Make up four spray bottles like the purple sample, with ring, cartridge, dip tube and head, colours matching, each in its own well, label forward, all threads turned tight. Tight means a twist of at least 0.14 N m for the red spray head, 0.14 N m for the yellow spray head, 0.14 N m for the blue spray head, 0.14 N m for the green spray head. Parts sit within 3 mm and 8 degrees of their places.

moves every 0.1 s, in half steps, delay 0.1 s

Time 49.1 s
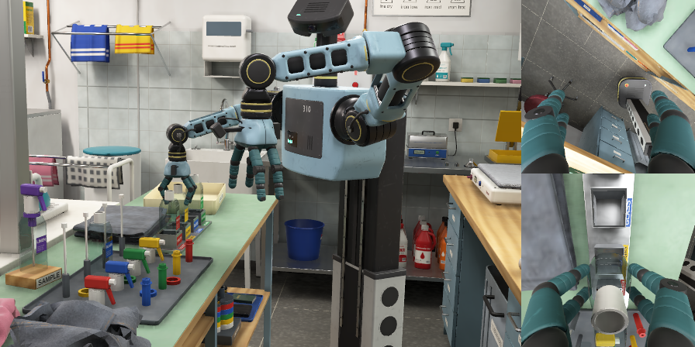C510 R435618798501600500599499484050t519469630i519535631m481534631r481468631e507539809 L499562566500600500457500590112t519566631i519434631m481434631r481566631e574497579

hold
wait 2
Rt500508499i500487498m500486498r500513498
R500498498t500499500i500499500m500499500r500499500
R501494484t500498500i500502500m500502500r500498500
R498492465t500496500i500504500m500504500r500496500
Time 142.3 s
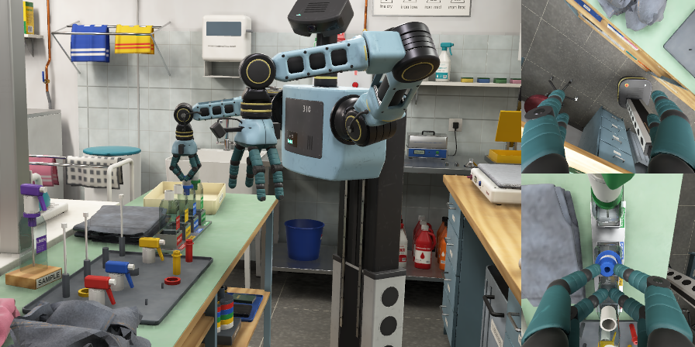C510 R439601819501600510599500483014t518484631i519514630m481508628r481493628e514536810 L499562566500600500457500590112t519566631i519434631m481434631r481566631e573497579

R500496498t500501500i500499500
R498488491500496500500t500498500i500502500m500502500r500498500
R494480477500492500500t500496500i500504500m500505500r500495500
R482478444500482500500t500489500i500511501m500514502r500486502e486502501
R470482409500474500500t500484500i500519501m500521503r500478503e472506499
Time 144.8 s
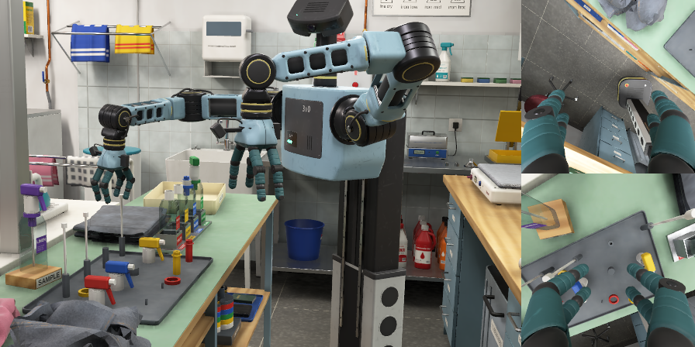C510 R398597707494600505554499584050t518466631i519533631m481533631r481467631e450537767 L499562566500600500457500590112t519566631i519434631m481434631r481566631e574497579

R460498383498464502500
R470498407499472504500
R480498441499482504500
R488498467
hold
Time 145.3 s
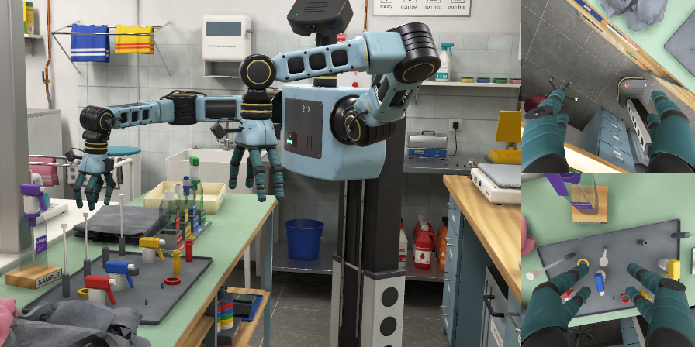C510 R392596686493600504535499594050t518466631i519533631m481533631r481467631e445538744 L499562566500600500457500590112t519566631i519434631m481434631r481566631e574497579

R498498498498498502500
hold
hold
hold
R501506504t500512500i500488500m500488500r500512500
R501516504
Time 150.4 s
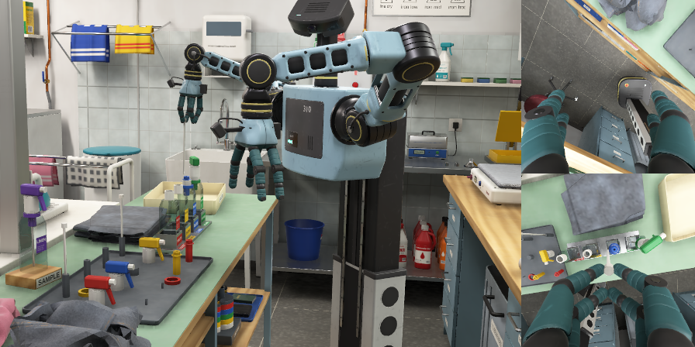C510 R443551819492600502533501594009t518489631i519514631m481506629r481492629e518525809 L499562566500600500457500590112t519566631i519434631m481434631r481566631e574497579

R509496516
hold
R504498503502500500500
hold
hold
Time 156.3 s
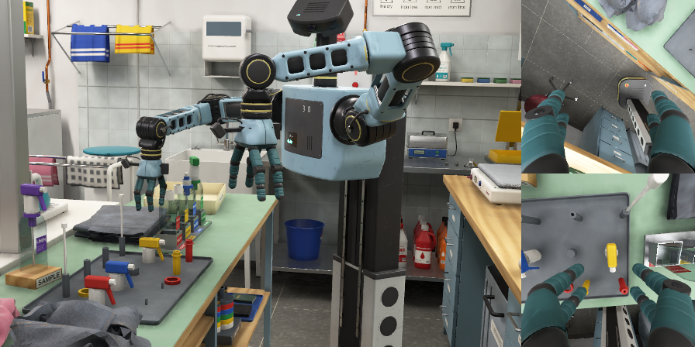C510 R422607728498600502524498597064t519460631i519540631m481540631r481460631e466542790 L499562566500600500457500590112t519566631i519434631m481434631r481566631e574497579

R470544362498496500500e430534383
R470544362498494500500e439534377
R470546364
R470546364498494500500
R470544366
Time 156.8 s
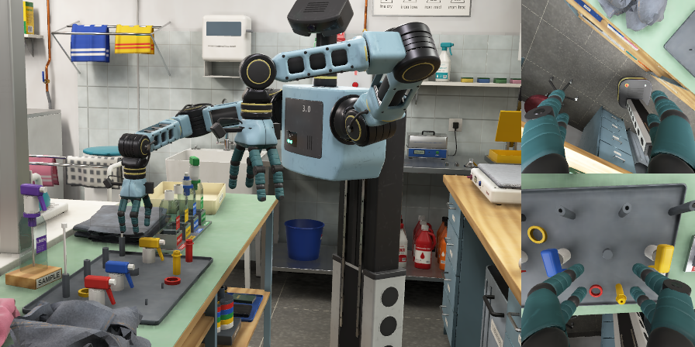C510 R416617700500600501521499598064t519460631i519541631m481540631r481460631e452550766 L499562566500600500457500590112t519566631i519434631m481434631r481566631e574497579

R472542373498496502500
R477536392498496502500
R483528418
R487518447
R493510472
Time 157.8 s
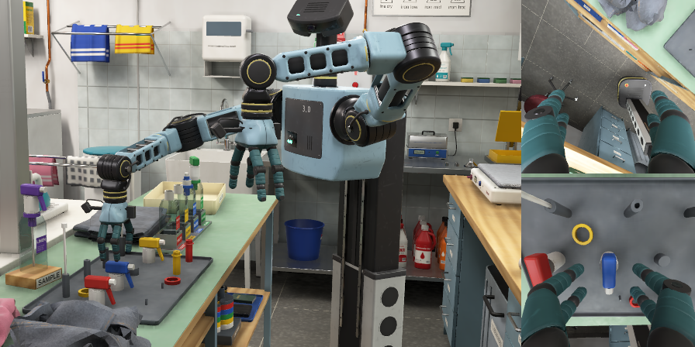C510 R409626672500600500518500598064t519460631i519541631m481540631r481460631e448555736 L499562566500600500457500590112t519566631i519434631m481434631r481566631e574497579

hold
hold
hold
R501498506
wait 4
R502508502t500512500i500488500m500488500r500512500
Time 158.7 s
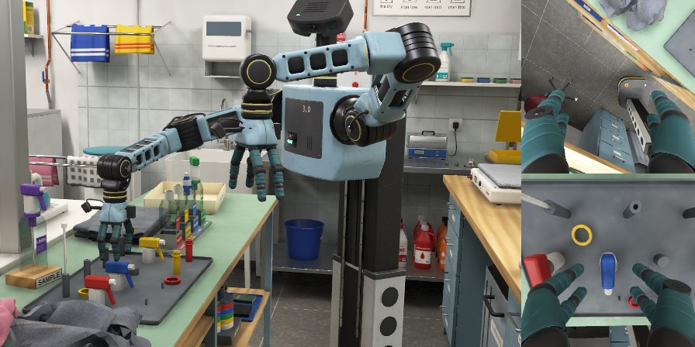C510 R409626672500600500518500598064t519460631i519541631m481540631r481460631e448555737 L499562566500600500457500590112t519566631i519434631m481434631r481566631e574497579

R502518502
R502534502t500512500i500488500m500488500r500512500
R500546502t500513500i500488500m500488500r500512500
R499542504t500513500i500488500m500488500r500512500
R502532502498502500500t500513500i500488500m500487500r500512500
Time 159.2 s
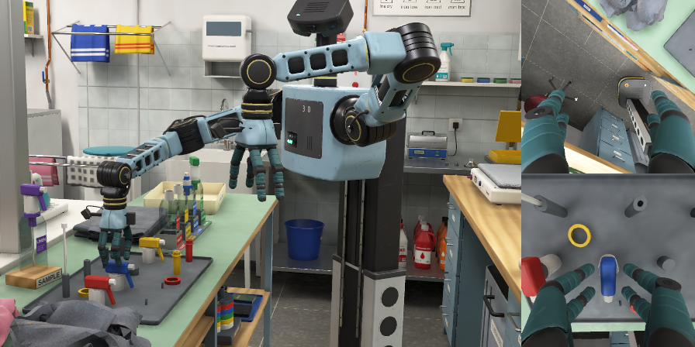C510 R409632672500600500518500598033t519477632i519526631m481526631r481475631e449557735 L499562566500600500457500590112t519566631i519434631m481434631r481566631e574497579

Rt500506500i500488500m500488500r500511500
Rt500501500i500499500m500494500r500505500
Rt500506497i500492497m500492497r500506497
R502506502500500500500t500515494i500481492m500481491r500519492
Rt500522490i500470485m500470484r500529485
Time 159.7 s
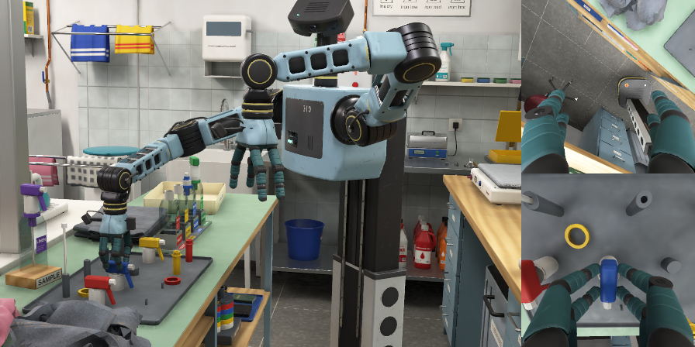C510 R409634672500600500519500598020t519484631i519520631m481518632r481482631e449559735 L499562566500600500457500590112t519566631i519434631m481434631r481566631e574497579

Rt500522489i500468483m500469482r500531483
R502500502t500521490m500469483r500530484
R502486502
R502466502
R501432504
R502404509500502500500
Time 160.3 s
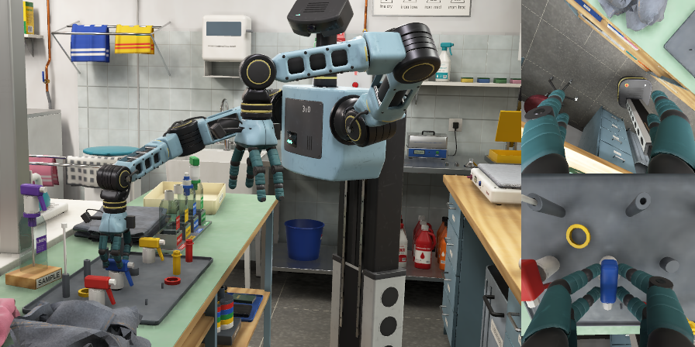C510 R409632672500600500518500598017t519485631i519519631m481517631r481483631e449558735 L499562566500600500457500590112t519566631i519434631m481434631r481566631e574497579

R506392532502514500500
R512396559502528502500
R518412593504546503500
R523430618504558503500
R524440635506566501500
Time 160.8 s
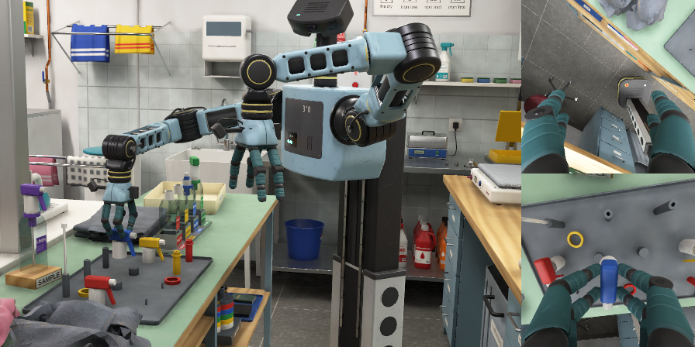C510 R410613681498600501534500594017t519485631i519519631m481517631r481483631e447551747 L499562566500600500457500590112t519566631i519434631m481434631r481566631e574497579

R525446641508570501500
R527448641508570499500
R527448641508572499500
R527448641508572499500
R527448643508572499500
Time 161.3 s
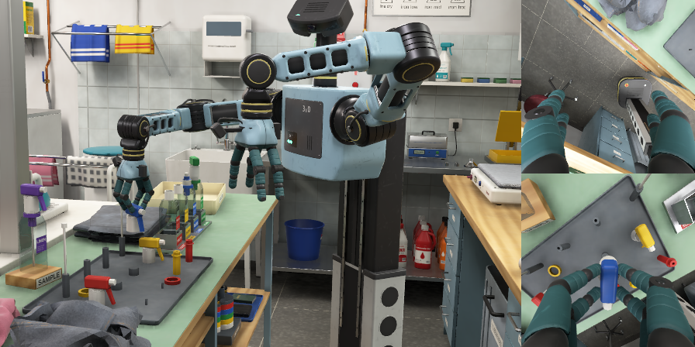C510 R415602708498600505573498568017t519485631i519519631m481517631r481483631e453545771 L499562566500600500457500590112t519566631i519434631m481434631r481566631e574497579

R527448643509572498500
R527448643509572498500
R527448643509572496500
R527448643509570496500
R527450641509570496500
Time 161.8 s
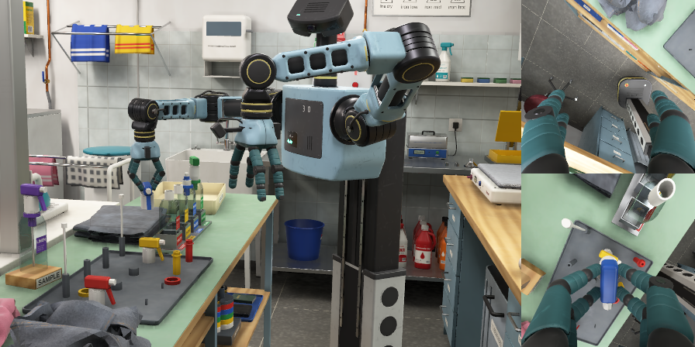C510 R420592736502599510596495526017t519485631i519519631m481517631r481483631e465540789 L499562566500600500457500590112t519566631i519434631m481434631r481566631e574497579

R525452641507572495500
R527460643507574495500
R528468647507574493500
R527474649507574493500
R527478649507576493500e565488532
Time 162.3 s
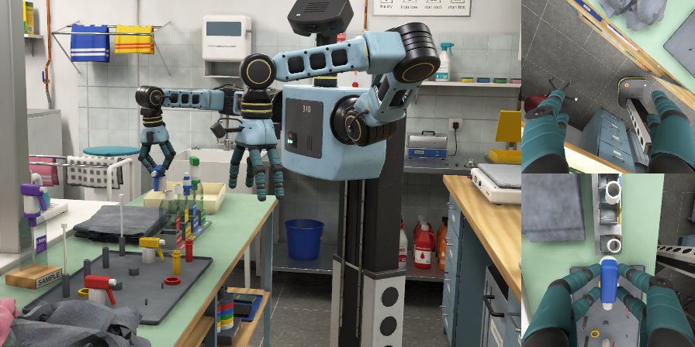C510 R425584764511599511597492477017t519485631i519519631m481517631r481483631e480535801 L499562566500600500457500590112t519566631i519434631m481434631r481566631e574497579

R527480649505576493500e558490525
R527482649505576493500e551494520
R527482651505576493500e546498517
R529482652503576492500e539494511
R529482650503574492500e523496508
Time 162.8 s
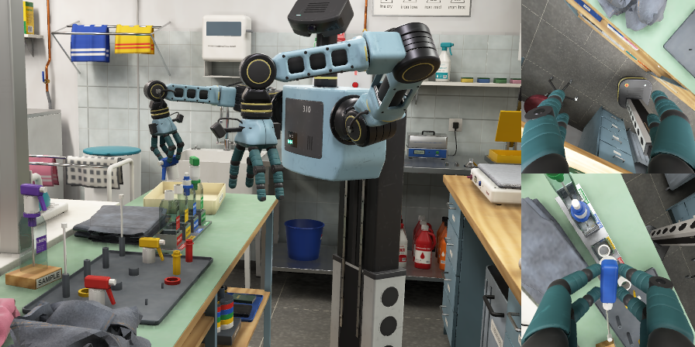C510 R429580794520598506573489432017t519485631i519519631m481517631r481483631e492533806 L499562566500600500457500590112t519566631i519434631m481434631r481566631e574497579

R529484644503572492500
R525484620503560494500
R520488593503548494500
R515492562503530496500
R510494534502518498500e498490498
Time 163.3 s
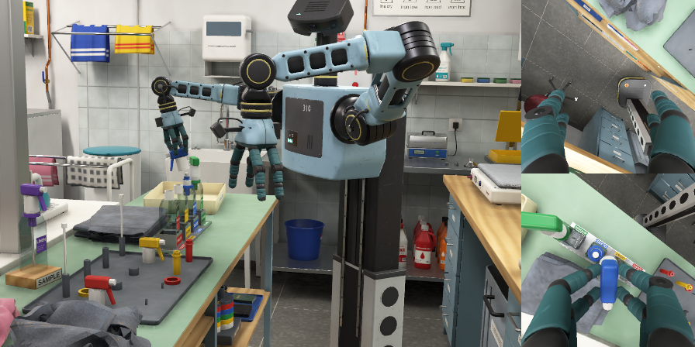C510 R434578818525597497538487408017t519485631i519519631m481517631r481483631e496532807 L499562567500600500457500590112t519566631i519434631m481434631r481566631e574497579

hold
hold
R504498503
hold
hold
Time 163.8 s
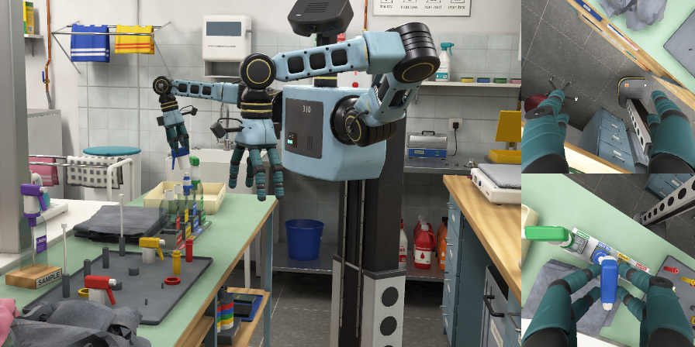C510 R435577821525597496533488406017t519485631i519519631m481517631r481483631e495531807 L499562566500600500457500590112t519566631i519434631m481434631r481566631e574497579

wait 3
R503498496t500520491i500468483
R503496494
hold
R505498497
R504498499
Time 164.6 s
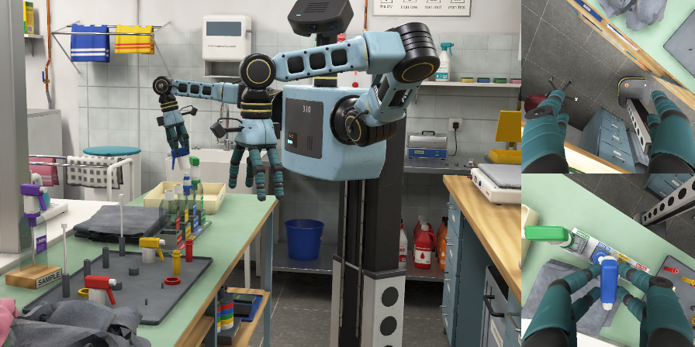C510 R435577821525597496533488406017t519485631i519519631m481517631r481483631e495531807 L499562566500600500457500590112t519566631i519434631m481434631r481566631e574497579

hold
hold
R502500511498500500500
R502506523498498500500
R503520527496498499500
R504534525
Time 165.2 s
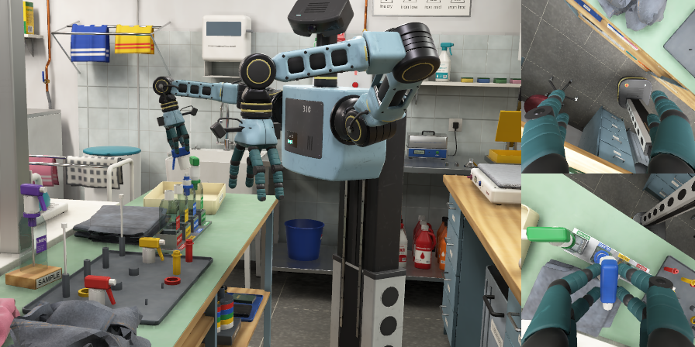C510 R435578823526597495533487407017t519485631i519519631m481517631r481483631e495531807 L499562566500600500457500590112t519566631i519434631m481434631r481566631e574497579

R503542515
R502542509
R504534503
R504524501502502500500
R509514498506514503500
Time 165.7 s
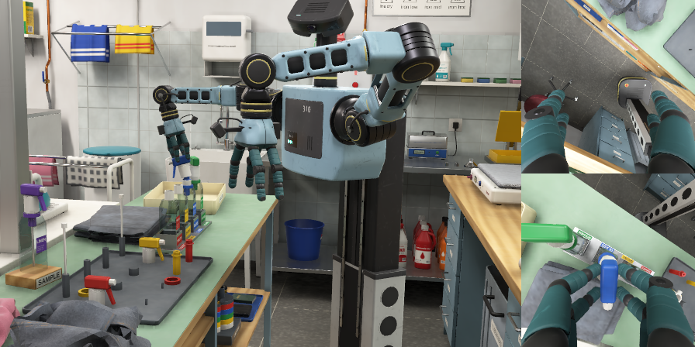C510 R435586825526596494533486407017t519485631i519519631m481517631r481483631e494531807 L499562566500600500457500590112t519566631i519434631m481434631r481566631e574497579

R517506497509530506500
R523502496511542516500
R529500495513552527500e585490516
R532502494514558535500
R530504493511560539500
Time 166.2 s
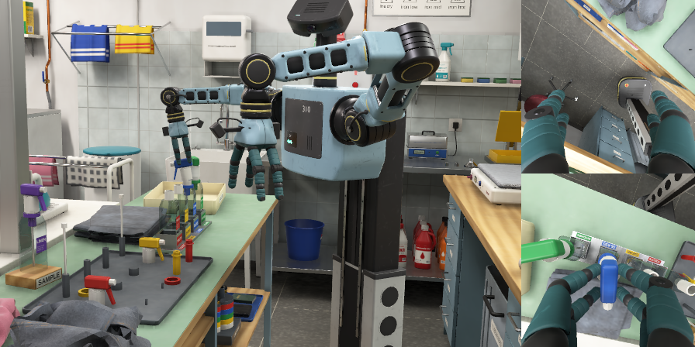C510 R437587825516599497512495401017t519485631i519519631m481517631r481483631e501530808 L498562566500600500457500590112t519566631i519434631m481434631r481566631e574497579

R521506494507546530500
R511506496
R504508499
R502508500500504502500
R502504500
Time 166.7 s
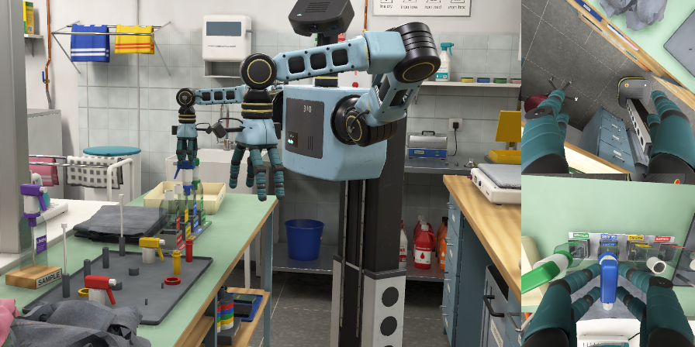C510 R440589824500600499488499401017t519485631i519519631m481517631r481483631e515529810 L499562566500600500457500590112t519566631i519434631m481434631r481566631e573497579

hold
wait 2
Rt499519492
hold
R502500500500508500500
R502500500500546500500
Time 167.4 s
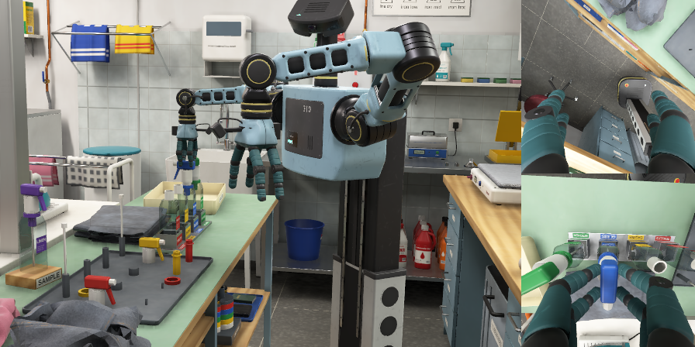C510 R440589824500600499488499401017t518485631i519519631m481517631r481483631e515529810 L499562566500600500457500590112t519566631i519434631m481434631r481566631e574497579

R502500500500588500500e500500500
R502502500500622500500
R502502500500638500500
R502502500500632500500e500498500
R502500500500616500500
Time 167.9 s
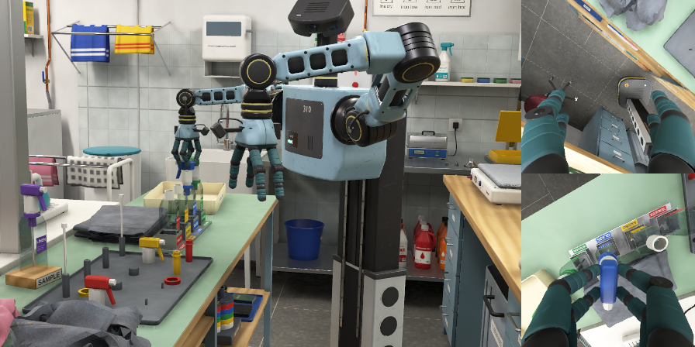C510 R440589824500600499437499422017t518485631i519518631m481517631r481483631e515528809 L499562566500600500457500590112t519566631i519434631m481434631r481566631e574497579

R502500502500580502500
hold
hold
R502500500500506500500
hold
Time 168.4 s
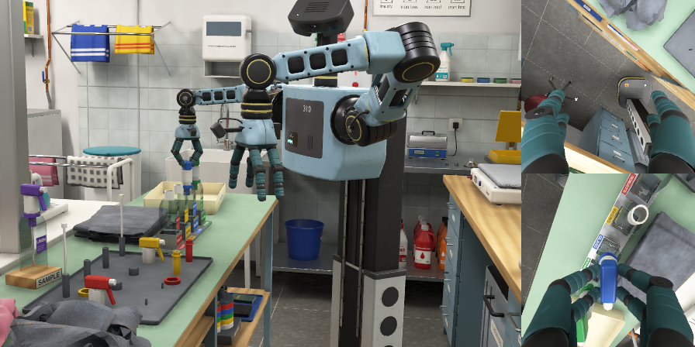C510 R440589824499600500406499465017t518485631i519518631m481517631r481483631e515528809 L499562566500600500457500590112t519566631i519434631m481434631r481566631e574497579

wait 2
Rt500515494i500475488m500476488r500523489
R502496500t500505498i500491497m500491497r500508497
R503484494500496500500t500499500i500501500m500501500r500499500
R503468484500490500500t500497500i500503500m500503500r500497500
R505458450500472500500t500495500i500505500m500505500r500495500
